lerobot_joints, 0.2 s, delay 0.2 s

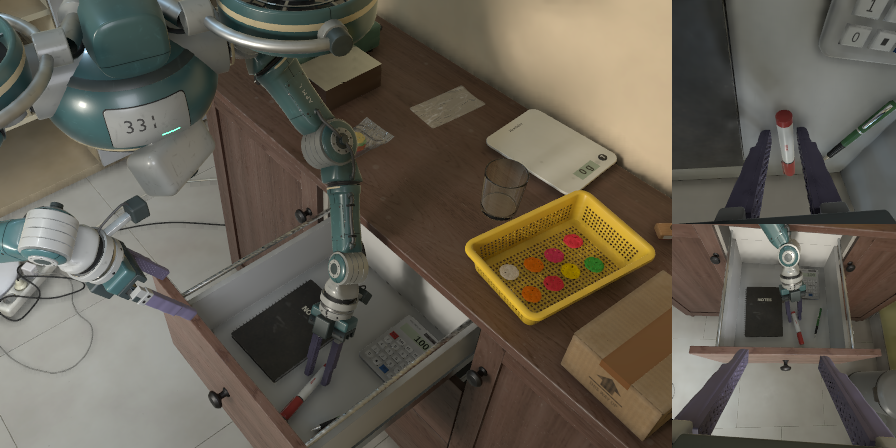R joints 70 34 -55 93 -84 90 -45, 357 -49 951, -7 53 -85, 98 17 3, 80. L joints 33 29 -70 47 93 -29 -69, 373 166 593, 29 -40 -87, 87 48 7, 28. Torso joints 503. Camera 1005 -91 1757, -61 28 -74, 42 91 0
{"right_j1.pos": 69.8, "right_j2.pos": 33.8, "right_j3.pos": -55.3, "right_j4.pos": 93.4, "right_j5.pos": -84.1, "right_j6.pos": 89.6, "right_j7.pos": -44.9, "right_grip.pos": 100, "left_j1.pos": 33.2, "left_j2.pos": 29.0, "left_j3.pos": -70.1, "left_j4.pos": 46.9, "left_j5.pos": 93.1, "left_j6.pos": -28.9, "left_j7.pos": -69.2, "left_grip.pos": 36, "t1.pos": 502.9}

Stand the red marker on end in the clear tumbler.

{"right_j1.pos": 69.8, "right_j2.pos": 33.8, "right_j3.pos": -55.3, "right_j4.pos": 93.4, "right_j5.pos": -84.1, "right_j6.pos": 89.6, "right_j7.pos": -44.9, "right_grip.pos": 100, "left_j1.pos": 33.2, "left_j2.pos": 28.9, "left_j3.pos": -70.0, "left_j4.pos": 46.6, "left_j5.pos": 93.3, "left_j6.pos": -29.0, "left_j7.pos": -69.6, "left_grip.pos": 2, "t1.pos": 502.9}
